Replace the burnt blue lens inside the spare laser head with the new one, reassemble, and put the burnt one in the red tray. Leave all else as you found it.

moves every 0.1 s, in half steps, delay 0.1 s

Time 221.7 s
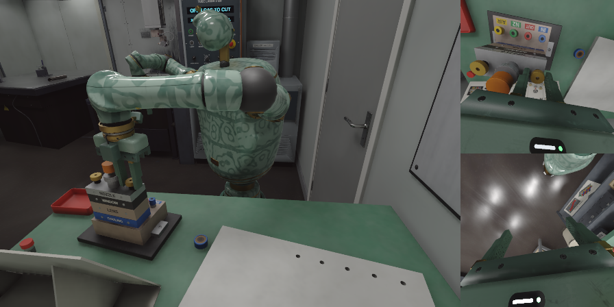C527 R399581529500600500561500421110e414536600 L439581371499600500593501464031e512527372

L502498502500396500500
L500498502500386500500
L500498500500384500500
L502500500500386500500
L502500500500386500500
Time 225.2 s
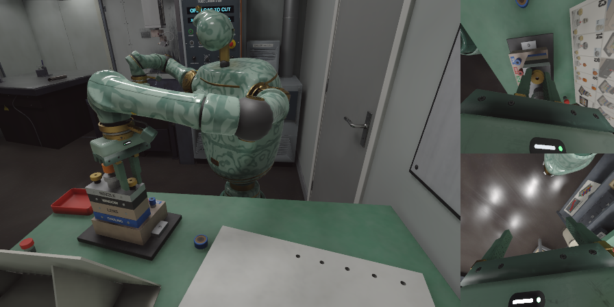C527 R399581529499600500561500421110e414536600 L439581372500600500431500428023e510540369

L500500502500616500500
L500500502500616500500
L500500502500616500500
L500500502502616500500
L500500502502616500500
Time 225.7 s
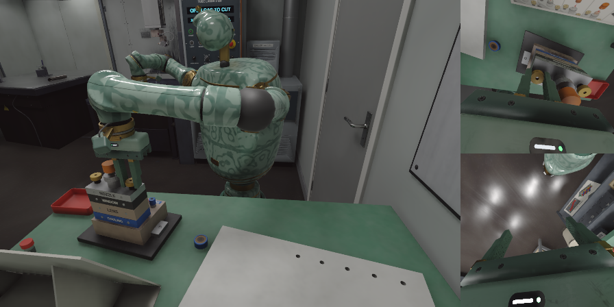C527 R399581529500600500561500421110e414536600 L439581372500600499405500531023e511536370

L500500502500614500500
L500500502500616502500
L500500502500616502500
L500500500500616500500
L500500500500616500500
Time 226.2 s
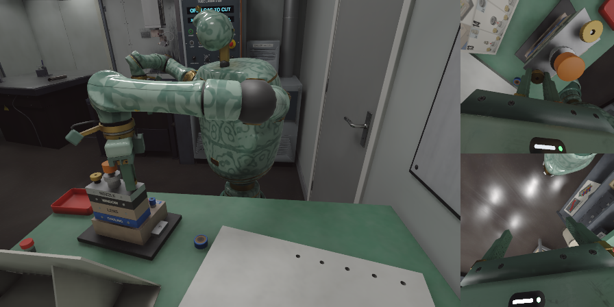C527 R399581529500600500561500421110e414536600 L439581372499600499486500599023e512532370

L500500500500616500500
L500500500500616500500
L500500500500616500500
L500500500502616500500
L500500500500616500500
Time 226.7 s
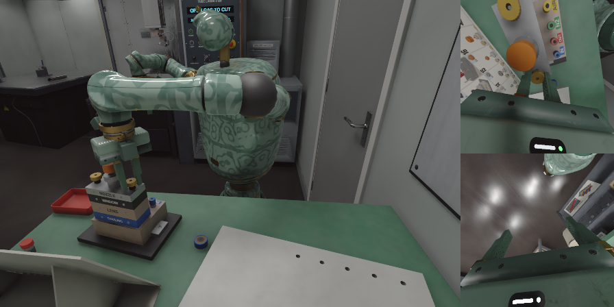C527 R399581529499600500561500421110e414536600 L439581372499600500583501556023e512529371

L500500500500616500500
L500500500500616500500
L500500500500588500500
L500500500500542500500
hold
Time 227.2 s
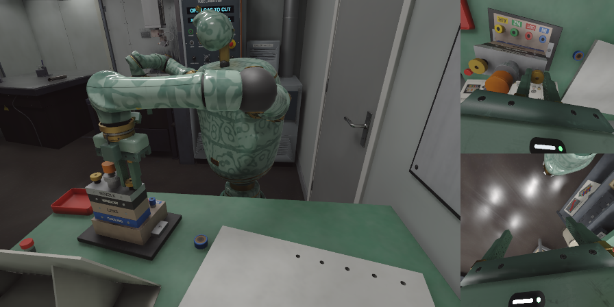C527 R399581529500600500561500421110e414536600 L439581372499600500594501465023e512527372

hold
L500500500500500500510
L500500500500500500508
hold
hold
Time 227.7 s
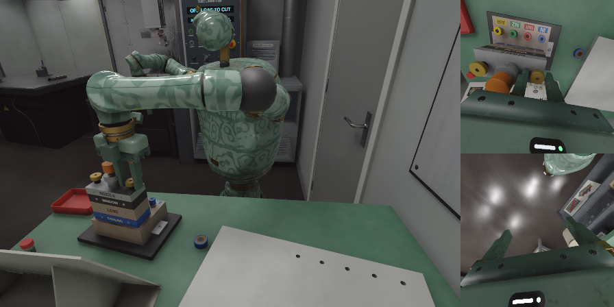C527 R399581529500600500561500421110e414536600 L439581372500600500593500463033e512527372

L502498500500490500500
L502498500500450500500
L500500502500408500500
L500500502500390500500
L502498500500386500500
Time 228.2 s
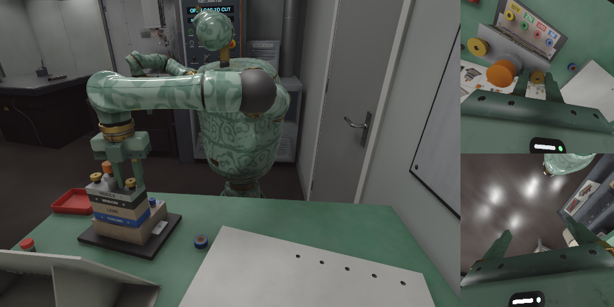C527 R399581529500600500561500421110e414536600 L439581372500600500599500511031e512528372

L502498500500386500500
L502500500500384500500
L500500500500384500500
L500500500500386500500
L500498500500388500500
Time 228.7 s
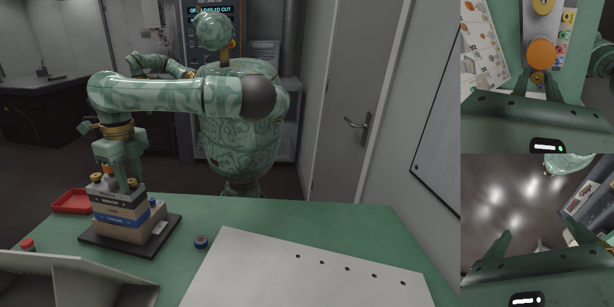C527 R399581529500600500561500421110e414536600 L439581372499600500535500594031e512530371

L502500502500386500500
L502500500498386500500
L502500500500386500500
L500498502500386500500
L500498502500386500500
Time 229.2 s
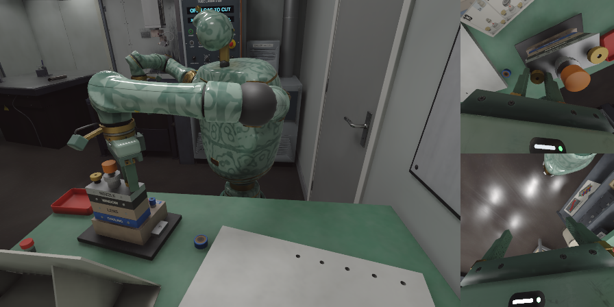C527 R399581529500600500561500421110e414536600 L439581372499600500432499574031e512533370

L502500502500386498500e494518497
L502500500500386498500
L500500500500386500500
L500498500500386500500
L502500500500386500500
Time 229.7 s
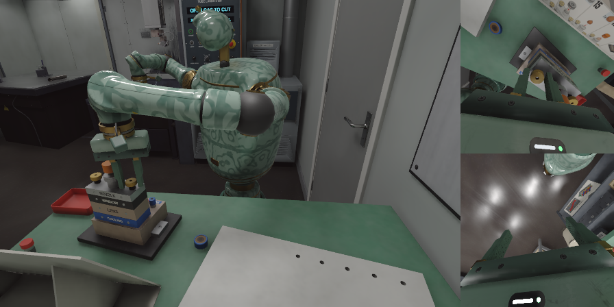C527 R399581529500600500561500421110e414536600 L439581372500600500404500473031e511538369

L500500500500386500500
L500500500500386500500
L502500502500386498500
L502498502500386498500
L500498500500394500500
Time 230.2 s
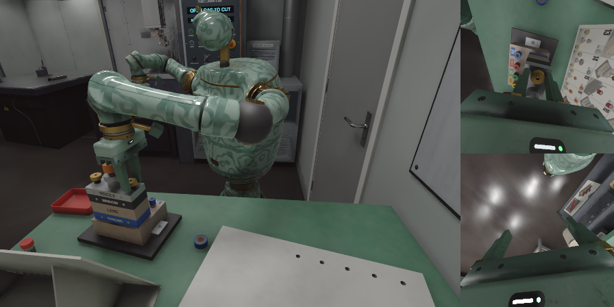C527 R399581529500600500561500421110e414536600 L439581372500600500480500402031e510542369

L500500500500426500500
L500500500500464500469
L500498500500488500500
L502498502500498500500
hold
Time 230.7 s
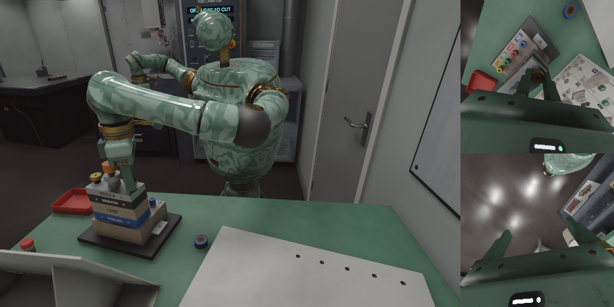C527 R399581529500600500561500421110e414536600 L439581372500600500527500404024e509545369

L502498502500508500500
L502498502500550500500
L502498502500594500500
L502498502500614500500
L502498502500618500500
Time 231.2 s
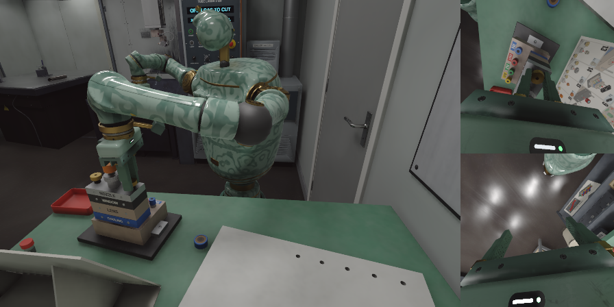C527 R399581529500600500561500421110e414536600 L439581372500600500480500402023e510543369

L502498502500616500500
L502498502500616500500
L502498502500616500500
L500498500500616500500
L500498500500616500500
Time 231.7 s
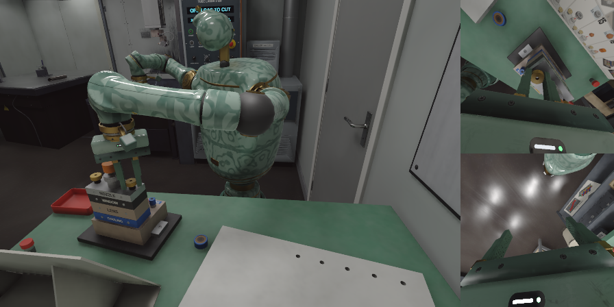C527 R399581529500600500561500421110e414536600 L439581372500600500403500476023e511538369

L500498500500616500500
L500498500500616500500
L500498500500616500500
L500498500500616500500
L500498500500616500500
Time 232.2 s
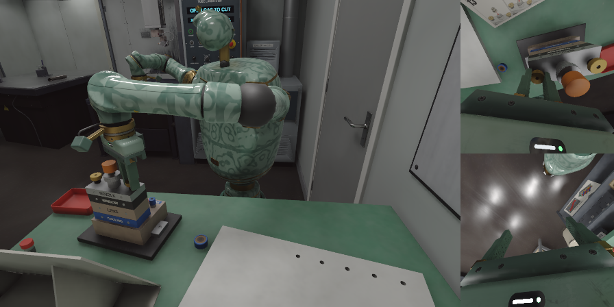C527 R399581529500600500561500421110e414536600 L439581372500600499436500577023e511534370

L500498500500616500500
L500498500502616500500
L500498502502616500500
L500498502500618500500
L500498502500618500500
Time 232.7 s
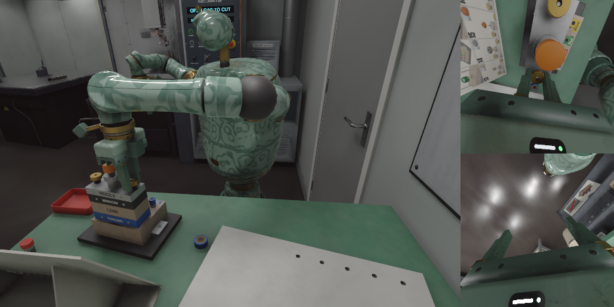C527 R399581529500600500561500421110e414536600 L439581372499600500540501592023e512530371

L500498502502618500500
L500498502502618500500
L500498500500612500500
L502500500500572500500
L500500498500526500500
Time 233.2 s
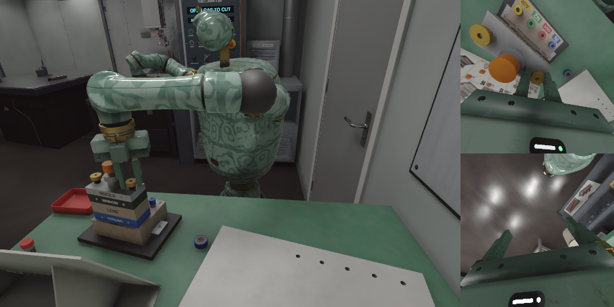C527 R399581529500600500561500421110e414536600 L439581372500600500599500513025e512528372

hold
hold
L500500498500524502500
L500500498500546502500
L500500500500534500500
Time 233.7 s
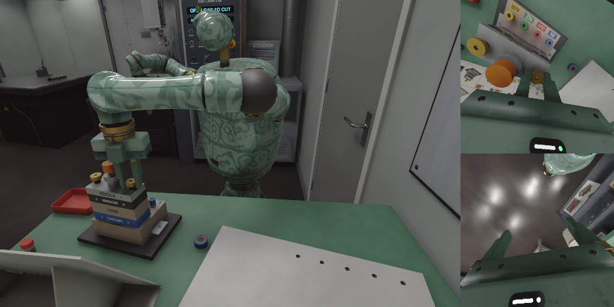C527 R399581529500600500561500421110e414536600 L439581372499600500600501494024e512528372

hold
hold
L500498500500502500510
L500498500500502500508
L502500500500500500500
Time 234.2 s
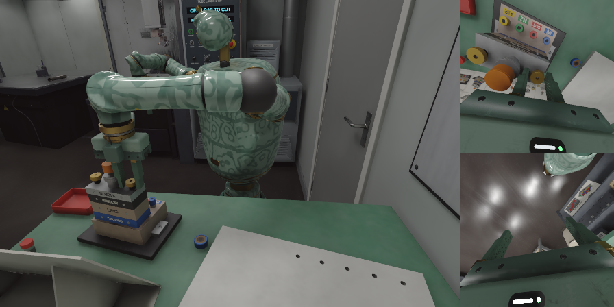C527 R399581529500600500561500421110e414536600 L439581371499600500599501485032e512527372

L502500502
hold
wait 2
L500480500
L504462498500498500500
L520460498504482500500
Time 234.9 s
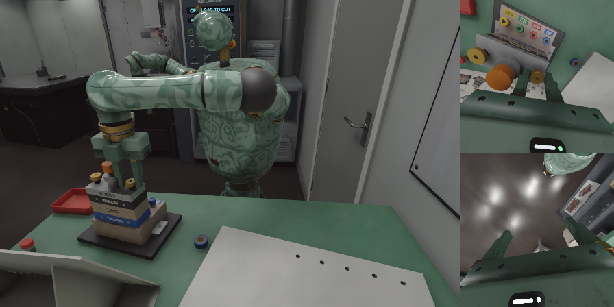C527 R399581529500600500561500421110e414536600 L439580372499600501599501485031e512526372

L540470498510464499508
L571498493518446500500
L596530490522432502511
L600560488523422506500
L592578489523418510506
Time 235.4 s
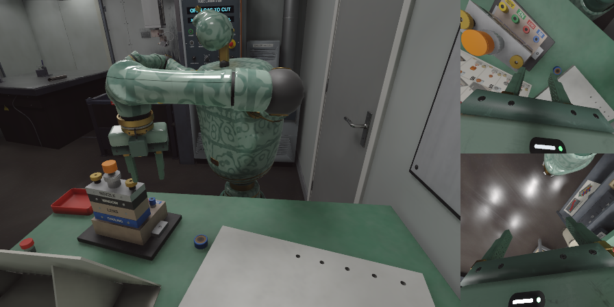C527 R398581529500600500561500421110e413536600 L453577370496599512597501525048e528529368

L579590490521418512500
L567598491519418514500
L555600492516422518500
L541592492512430517500
L525568493507448513500
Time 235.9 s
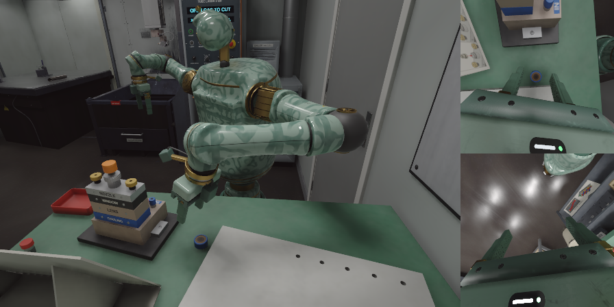C527 R399581529500600499561500421110e414536600 L474602367469594517551501586054e562550370

L515542495503468508500
L506520499501484506500
L502506500500496502500
hold
hold
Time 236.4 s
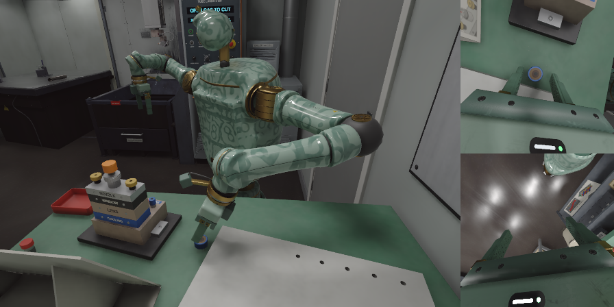C527 R399581529500600500561500421110e414536600 L478613366458590511525500597054e571553374

hold
hold
L500516498
L500534498
L502540500
L502536500
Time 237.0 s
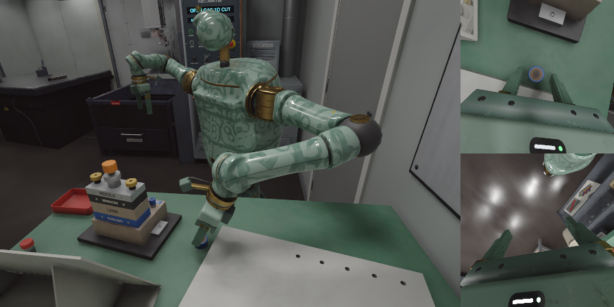C527 R399581529500600500561500421110e414536600 L477617366459590511526500597054e570554374

L502520500
L500506500
L500500500
L500498500500500500460
L502498500500500500460
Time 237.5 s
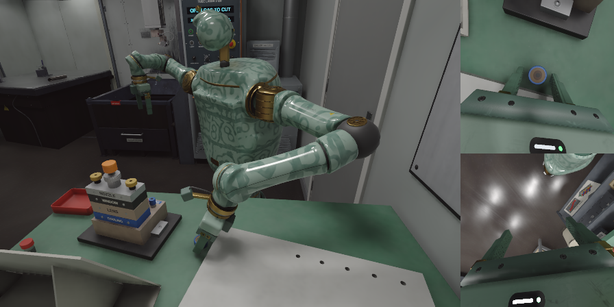C527 R399581529500600500561500421110e414536600 L477622366459590511526500597054e570555373

L500498500500500500460
L500500500500500500490
L500500500500500500490
L500498500500500500490
hold
hold
L502500502
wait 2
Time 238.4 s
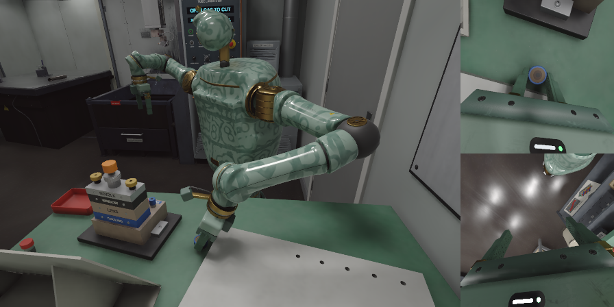C527 R399581529500600500561500421110e414536600 L477622366459590511526500597034e570555373

hold
L500488500
L498474502
L492460519500496500500
L482452540500492500500
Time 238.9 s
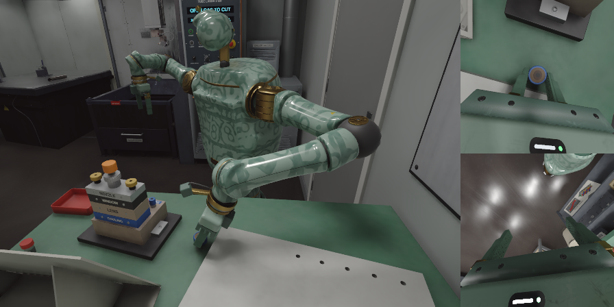C527 R399581529500600500561500421110e414536600 L477618366459590511525500597034e570554374

L467452565500492500500
L453458588500490500500
L442464595500488500500e434484473
L434468594500488500500e413476469
L425474587502488500500e390474471
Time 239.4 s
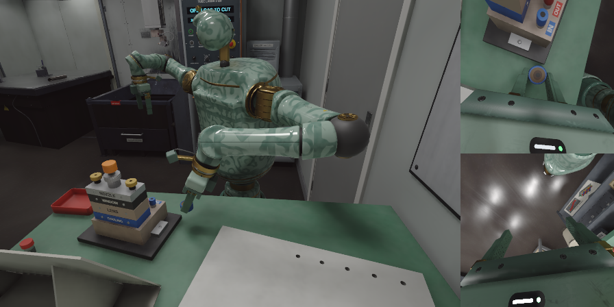C527 R399581529499600500561500421110e414535600 L465607387458591506515501599034e562552370

L416478578502488502500
L405480565500488502500
L398484554500488500500
L389488541500488502500
L386492529500488502500
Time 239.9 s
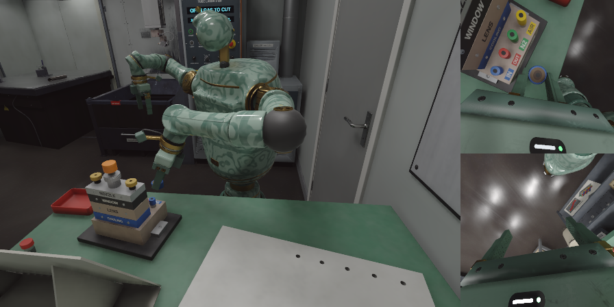C527 R399581529499600500561500421110e414536600 L439602406458591501504501600034e527545365

L382496516502488502500
L381498506502488502500e402496538
L382502498500488502500
L382506494498488502500
L382512492498488502500
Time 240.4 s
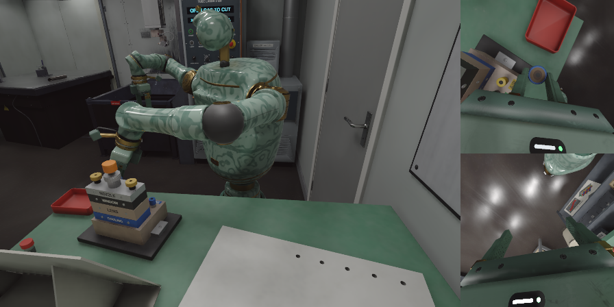C527 R399581529499600500561500421110e414535600 L406602409458591497492500600034e496544375

L384516492500488502500
L394522497500488504500
L411526503500488504500
L439522506
L463514504498496502500
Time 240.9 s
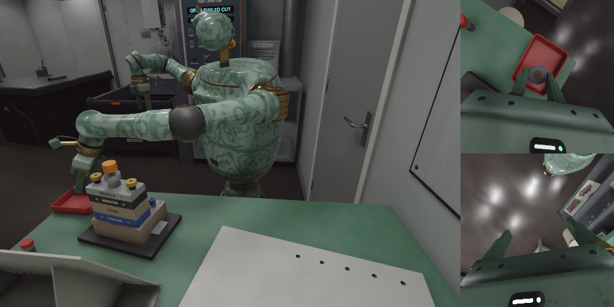C527 R398581529499600500561500421110e414535600 L378607410459591493482500598034e472550393

L484508498
hold
hold
hold
L500508502
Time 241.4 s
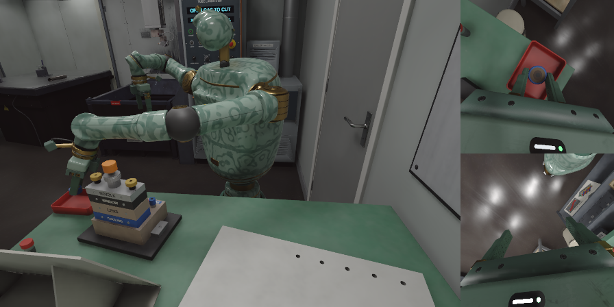C527 R399581529500600500561500421110e414536600 L375609410458590491481500598034e469552399

L500520504
L502532502
L502540500
L502534500
L502524500
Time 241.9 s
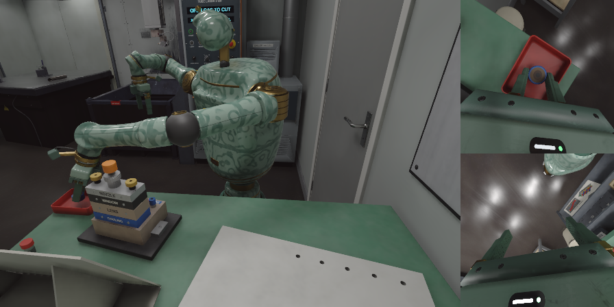C527 R399581529500600500561500421110e414536600 L375617410458591492481500598034e468556399

L500516500
L500512500
L502512500
L502510500
L500506500
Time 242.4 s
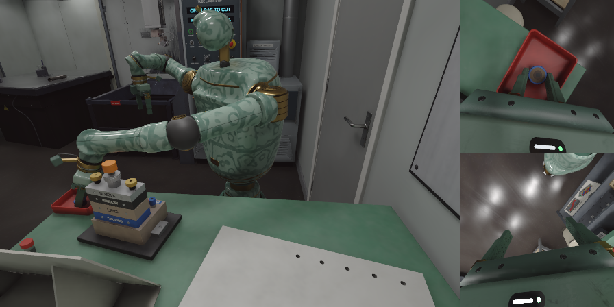C527 R399581529500600500561500421110e414536600 L375621410458590492481500598034e468559400

hold
hold
L502506500500500500514
hold
hold
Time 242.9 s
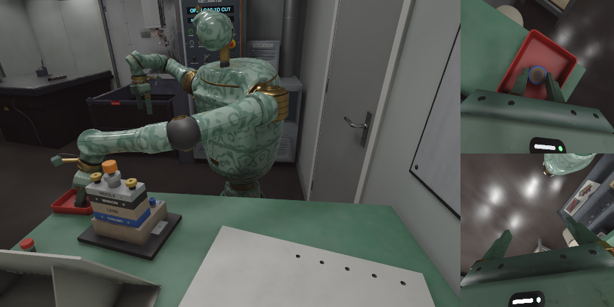C527 R399581529500600500561500421110e413536600 L375621410458590492481500598047e468560400

L500498500
L500496500
L500486500
L500474500
L502462500
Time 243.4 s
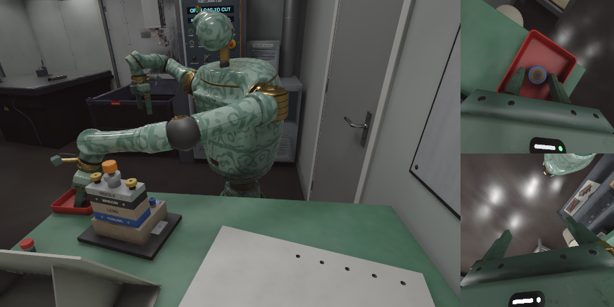C527 R398581529500600500561500421110e414536600 L375620410458590492481500598048e468559400

L504448500500500500521
L511426507
L522410518502500498533
L541408528
L554414538500500500500
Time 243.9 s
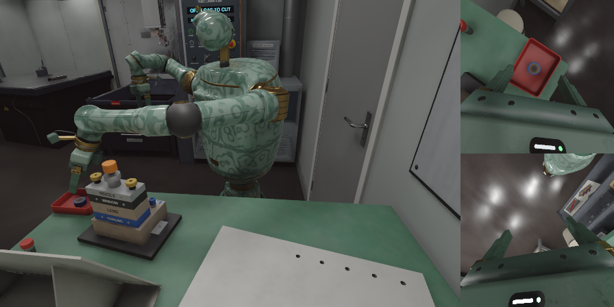C527 R398581529500600500561500421110e414536600 L378601413458590492481500598091e470549397

L547438531
L530462519
L515482510
hold
hold
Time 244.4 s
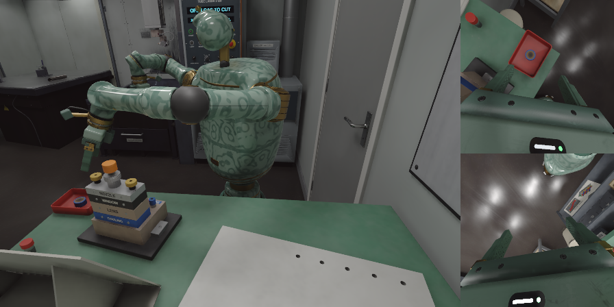C527 R398581529500600500561500421110e414536600 L387589419458590492481500598091e476538392

hold
hold
hold
hold
hold
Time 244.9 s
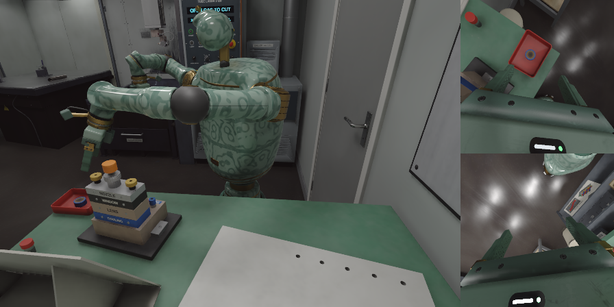C527 R399581529500600500561500421110e414536600 L387589419458590492481500598091e476538392

hold
hold
hold
hold
hold
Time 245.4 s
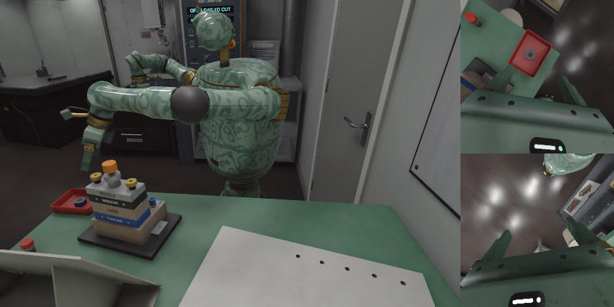C527 R399581529500600500561500421110e414536600 L387589419458590492481500598091e476538392

done
